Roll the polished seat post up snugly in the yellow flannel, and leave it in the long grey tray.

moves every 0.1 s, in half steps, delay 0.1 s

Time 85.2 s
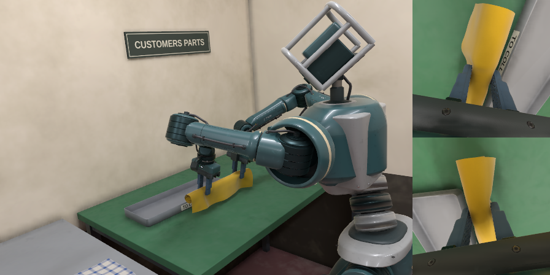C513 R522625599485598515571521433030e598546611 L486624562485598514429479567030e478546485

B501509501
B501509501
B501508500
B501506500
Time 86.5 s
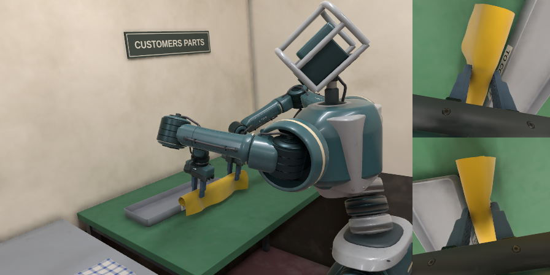C513 R517625596485598515571521433030e593546607 L481624559485598514429479567030e474546481

R457494516502502501500 L455494519502502501500
R441494525 L436494528
R428496530502502501500 L423496534502502501500
R420498534502504501500 L417498537503504502500e508520530
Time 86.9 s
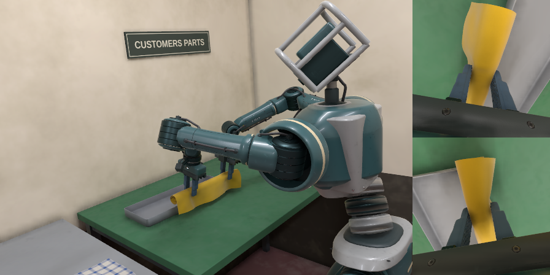C513 R506624600485598515570522432030e584549603 L470623564485598515430479568030e474550484

R420500534500504503500 L417500537
R423502534502502504500 L420500537502502504500
R429504531502502504500 L428504533502502504500
R440508526503502502500 L439508528503502502500
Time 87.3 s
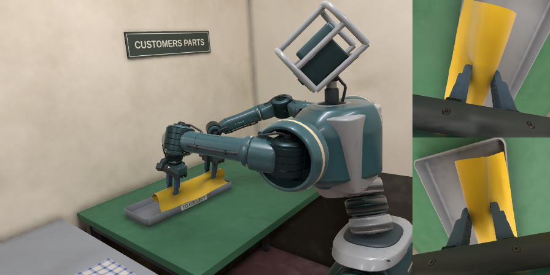C513 R491624606484597516569522431030e573554596 L453623571484597516431477569030e477554490

R457508519502502501500 L456508521502502501500
R475506512502502501500 L474506513
R490502508 L488502506
hold
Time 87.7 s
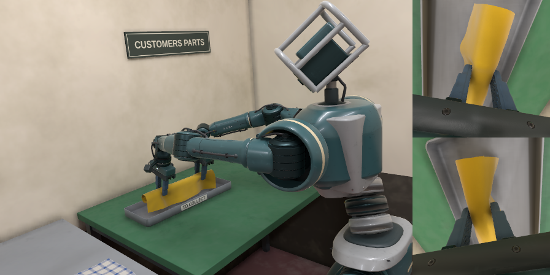C513 R481626611484597517567524430030e563560587 L443625576484597517432476570030e482561498

R500498500 L500498500
hold
hold
hold
